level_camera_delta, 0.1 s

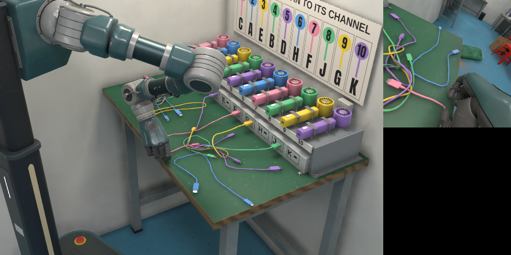R -84 890 1190, 17 98 12, 37 5 -93, 12, tips 17 28 106, 17 66 108, 6 43 74, -10 40 66, -22 40 58. Base. Camera 892, 0 55 83, 100 0 0

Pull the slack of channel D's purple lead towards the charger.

R518480498499500503501t500500500i500499500m500500501r500500500l501500501 B500500500
